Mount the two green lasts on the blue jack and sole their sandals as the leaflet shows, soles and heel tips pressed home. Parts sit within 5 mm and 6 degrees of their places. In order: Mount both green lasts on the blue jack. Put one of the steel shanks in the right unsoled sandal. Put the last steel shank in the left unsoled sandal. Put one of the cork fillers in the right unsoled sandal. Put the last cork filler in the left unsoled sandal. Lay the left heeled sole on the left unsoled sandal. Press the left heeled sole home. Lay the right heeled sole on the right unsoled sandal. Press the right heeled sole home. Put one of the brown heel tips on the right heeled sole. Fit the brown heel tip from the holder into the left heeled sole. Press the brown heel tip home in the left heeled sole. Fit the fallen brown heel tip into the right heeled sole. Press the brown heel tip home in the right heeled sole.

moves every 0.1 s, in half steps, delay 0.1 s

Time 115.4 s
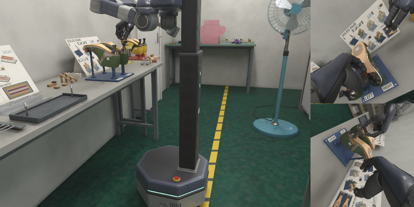C518 R442519726452586516468500405058t515510624i524584625m507584626r490540566l479539559e537512743 L445521670500600500594500467018t516470624i524438626m506437625r490457556l478459551e424471597

L501514492512504500500
L503516494510504500500
L503514494506504501500
L503514496
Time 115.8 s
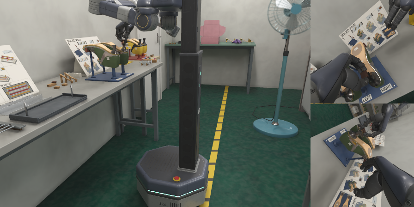C518 R442519726452586516468500405058t515510624i524584625m507584626r490540566l479539559e537512743 L445523669500600506594502465018t516471624i524438626m506437625r490457556l478459551e422473595

L502512498
L502510498
Lm499507498
hold
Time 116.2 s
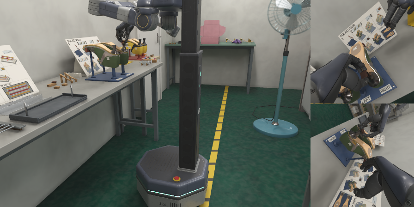C518 R442519726452586516468500405058t515510624i524584625m507584626r490540566l479539559e537512743 L445525669499600507593504464018t516471624i524438626m506438625r490457556l478459551e422474594

hold
L501506496t501491498i499506498m500504499
L501504496t500501500i500501500m501500500
L503502496t500501500i500499500m500499500
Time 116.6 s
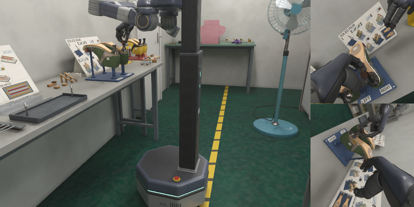C518 R442519726452586516468500405058t515510624i524584625m507584626r490540566l479539559e537512743 L445525669499600507593503464018t516471624i524437626m506437625r490457556l478459551e422474594

L503498496t500502500i500497500m500497500
L503488496t500503500i500496500m500496500e502490498
L505476497t500507500i500490500m500492500r500501502l500501501e504484499
L511474496498498500500t499505500i500492500m500494500r500500504l501503503e507484505
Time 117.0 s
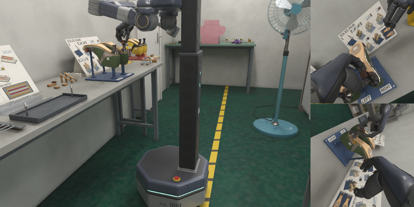C518 R442520726452586516468500405058t515510624i524584625m507584626r490540566l479539559e537512743 L445524669500600507593503464024t516474624i524434626m506434625r490457556l478459551e422473594

L518480493496498499500i500496499m500496500r500501504l501502505
L526488490492496499500r500503504
L533496488490494498500r500502504l500500502
L524506490r500501505l500500502
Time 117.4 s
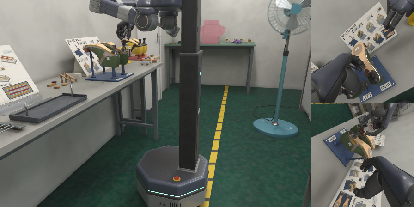C518 R442519726452586516468500405058t515510624i524584625m507584626r490540566l479539559e537512743 L448520668500600503594501466036t515479624i524428625m506428625r490459561l479461555e424470597

L509512496498500500500
L501518496i499501500l500500502
L499524496i499501501
L499530496l501500502
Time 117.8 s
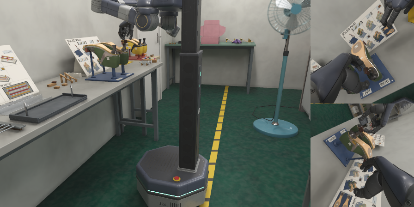C518 R442519726452586516468500405058t515510624i524584625m507584626r490540566l479539559e537512744 L451521667500600502594501467036t515479624i524428624m506428625r490460566l478461558e425470599

L499536496
L497540493i500494502l500500501
L497542493i501492503
L498520498i500499501
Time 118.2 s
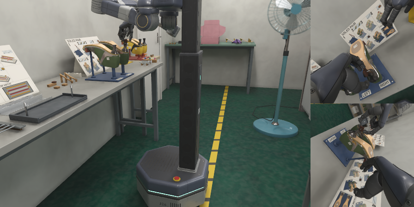C518 R442520726452586516468500405058t515510624i524584625m507584626r490540566l479539559e537512743 L451525667499600501594501467036t515479624i523427625m506428625r490460566l479461559e424472599

hold
hold
L501512496496500497500i501498500m500499500
hold
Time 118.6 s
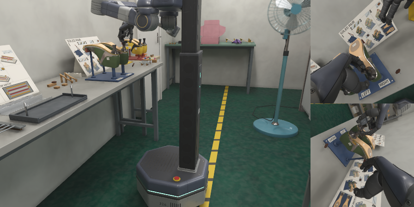C518 R442519726452586516468500405058t515510624i524584625m507584626r490540566l479539559e537512743 L450526668499600502594502467036t515479624i523428626m506428625r490460566l478461559e424473600

hold
Lm500499501
Lm500498501
hold
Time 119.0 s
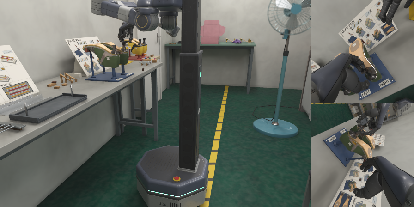C518 R442519726452586516468500405058t515510624i524584625m507584626r490540566l479539559e537512744 L450526668499600501594501467036t515479624i524428625m506428625r490460566l478461559e424473600

hold
hold
Lm500498502
hold
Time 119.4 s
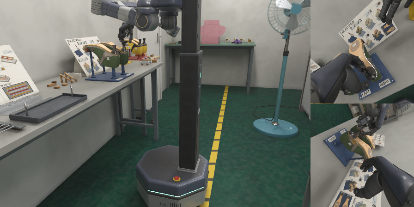C518 R442519726452586516468500405058t515510624i524584625m507584626r490540566l479539559e537512744 L450526668499600501594501467036t515479624i524428625m506428625r490460566l478461559e424473600

hold
hold
hold
Lm500497502
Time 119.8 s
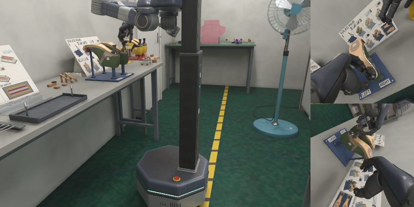C518 R442519726452586516468500405058t515510624i524584625m507584626r490540566l479539559e537512744 L450526668499600501594501467036t515479624i524428625m506428625r490460566l478461559e424473600

hold
hold
Li500497501
hold
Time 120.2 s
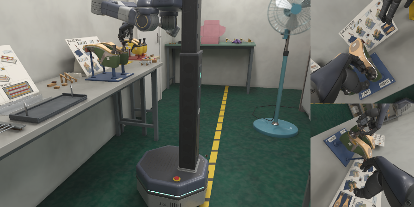C518 R442519726452586516468500405058t515510624i524584625m507584626r490540566l479539559e537512744 L450526668499600501594501467036t515479624i524428625m506428625r490460566l478461559e424473600

Lm500497502
hold
hold
hold
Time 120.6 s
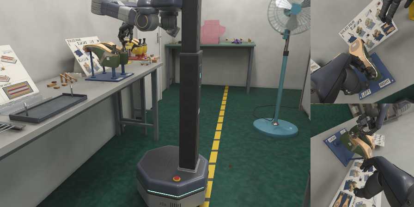C518 R442519726452586516468500405058t515510624i524584625m507584626r490540566l479539559e537512744 L450526668499600501594501467036t515479624i524428626m506428625r490460566l478461559e424473600

hold
Lm500497501
hold
hold
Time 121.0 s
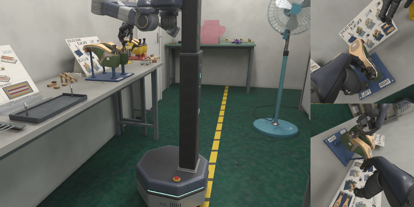C518 R442519726452586516468500405058t515510624i524584625m507584626r490540566l479539559e537512744 L450526668499600501594501467036t515479624i524428626m506428625r490460566l478461559e424473600

Lm501496501
hold
hold
L501500496i501498500e501492496
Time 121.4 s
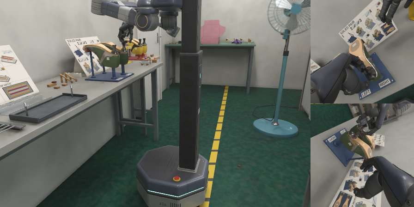C518 R442519726452586516468500405058t515510624i524584625m507584626r490540566l479539559e537512744 L450526668499600501594501467037t515479624i524427626m506427625r490460566l478461559e424473600

L499486494
L489468492m500498501
L478454486i499502500m499502500
L456454474i499502500m499503499
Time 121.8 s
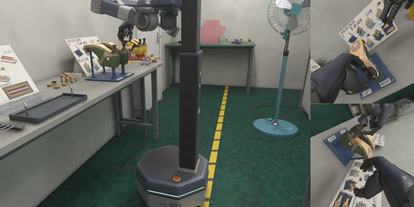C518 R442520726452586516468500405058t515510624i524584625m507584626r490540566l479539559e537512744 L449523667500600500594500467039t515479624i525425626m507424626r490460566l478461559e424471598

L436460462
L421468455m500502499e482496418
L413476452m500501500e487500414
L409482451e489508415
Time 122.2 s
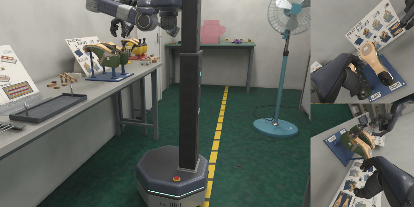C518 R442519726452586516468500405058t515510624i524584625m507584626r490540566l479539559e537512743 L436514660501600500594499467037t515479624i524427626m506427625r490460566l478461559e421469584

L409488451e492514419
L409496451e497516424
L410502449
L408508449
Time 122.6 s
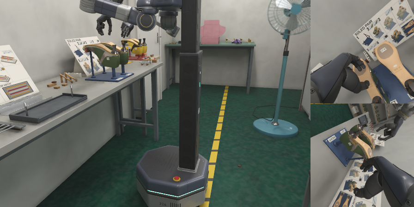C518 R442519726452586516468500405058t515510624i524584625m507584626r490540566l479539559e537512743 L416512650501600500594499467036t515479624i524427626m506428625r490460566l478461559e419471566

L407512451
L409520451
L411524451e506528454
L415530452e507524461
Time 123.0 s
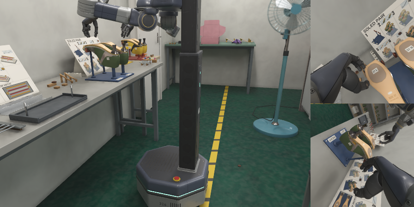C518 R442519726452586516468500405058t515510624i524584625m507584626r490540566l479539559e537512743 L395514640501600500594499467036t515479624i524427626m506428625r490460566l478461559e420478553

L415536454500498502500
L417542454
L419546455
L420550457
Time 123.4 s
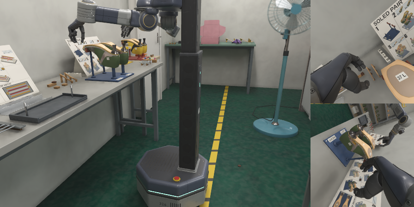C518 R442519726452586516468500405058t515510624i524584625m507584626r490540566l479539559e537512743 L376522630501600500595499467036t515479624i524427626m506428625r490460566l478461559e421485546

L424556460e502534488
L426560460
L430564461
L435570464
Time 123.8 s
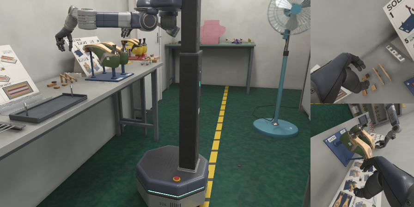C518 R442519726452586516468500405058t515510624i524584625m507584626r490540566l479539559e537512743 L359535621501600500595499467036t515479624i524427626m506428625r490460566l478461559e421493543

L439576467e498544510
L446580472e498538514
L454582475
L463582479
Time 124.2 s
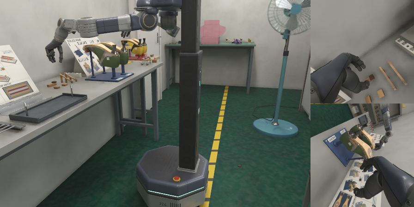C518 R442519726452586516468500405058t515510624i524584625m507584626r490540566l479539559e537512743 L345551614501600500595499468036t515479624i524427626m506428625r490460566l478461559e421502545

L471580483
L482570489502498502500
L493556495e499524514
L499532496
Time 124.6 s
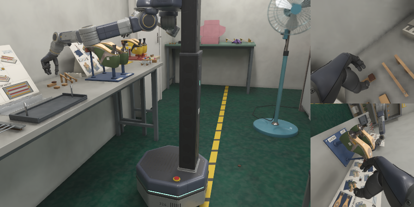C518 R442519726452586516468500405058t515510624i524584625m507584626r490540566l479539559e537512743 L338569611500600500595500468036t515479624i524427626m506428625r490460566l478461559e421511549

hold
hold
hold
hold
L502510500
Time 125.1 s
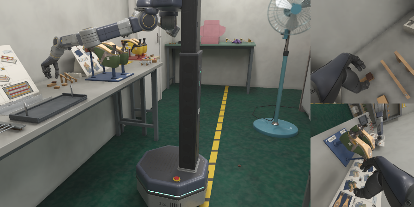C518 R442519726452586516468500405058t515510624i524584625m507584626r490540566l479539559e537512743 L337573610500600500595500468036t515479624i524427626m506428625r490460566l478461559e421513549

L504522501
L504526501
L502524500
L502520500
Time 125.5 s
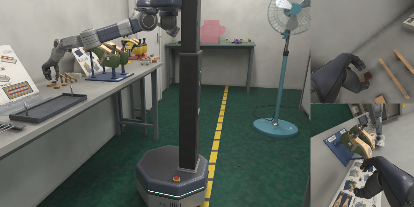C518 R442519726452586516468500405058t515510624i524584625m507584626r490540566l479539559e537512743 L338577611500600500595500468036t515479624i524427626m506428625r490460566l478461559e421515550

L504518501
L502510498
hold
hold
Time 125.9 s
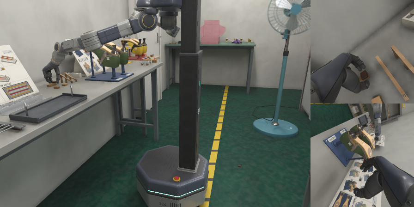C518 R442519726452586516468500405058t515510624i524584625m507584626r490540566l479539559e537512743 L338581611500600500595500468036t515479624i524427626m506428625r490460566l478461559e422517551

L502498498
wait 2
Lt500495500i500506500m500505500
hold
Li500506500m500505500
Lt500496500i500506500m500505500
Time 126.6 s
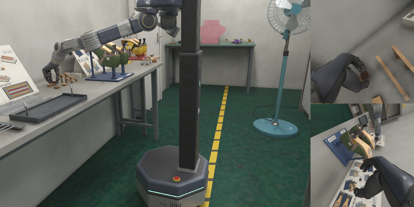C518 R442519726452586516468500405058t515510624i524584625m507584626r490540566l479539559e537512743 L338581611500600500595500468029t515476624i524432626m506431625r490460566l478461559e422517551

Lt500496500i500506500m500505500
Lt500496500i500506500m500505500
Lt500501500i500501500m500506500
Lt500494499i499504499m500503499
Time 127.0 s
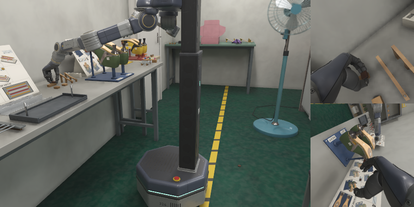C518 R442519726452586516468500405058t515510624i524584625m507584626r490540566l479539559e537512743 L338581611500600500595500468021t515473625i524438626m506437626r490460566l478461559e422517551

Lt501486496i499507497m500505497r500500497l501499498
Lt502481494i499509497m500506496
Lm500507497r500500497l501499497
Lt502482495i498510497m499508497r500500497
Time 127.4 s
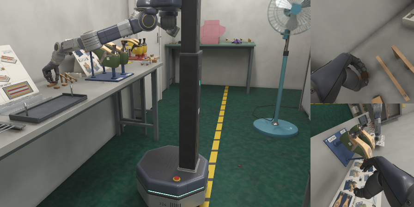C518 R442519726452586516468500405058t515510624i524584625m507584626r490540566l479539559e537512743 L338581611500600500595500468018t515471624i524439626m506438625r490460564l479460558e422517551

Lr500500497l500500498
Lr500500497l500500498
hold
L502494498r500499497l500499498
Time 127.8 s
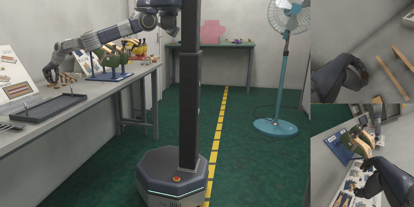C518 R442519726452586516468500405058t515510624i524584625m507584626r490540566l479539559e537512743 L338581611500600500595500468018t515471624i523438626m506438625r490460560l479460555e422517551

L502486498
L502476498t501483495r500499498l500499498
L502468498
L512460500r499499498l500499498
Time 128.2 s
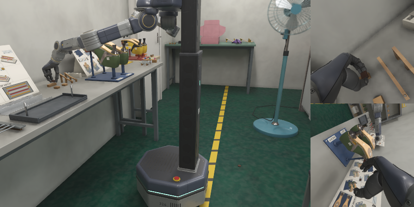C518 R442519726452586516468500405058t515510624i524584625m507584626r490540566l479539559e537512743 L338578611500600500595501468018t515471624i523438626m506438625r490459558l478459553e421516550

L530450503e500472478
L554442504
L574442507
L588446510
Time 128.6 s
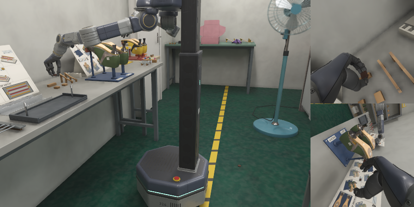C518 R442519726452586516468500405058t515510624i524584625m507584626r490540566l479539559e537512743 L344568612499600500595501468018t515471624i523438626m506438625r490458556l478458551e422511544

L594448511e513474464
L593448513e512470468
L593450513498500498500e508474479
L595450515e507476481
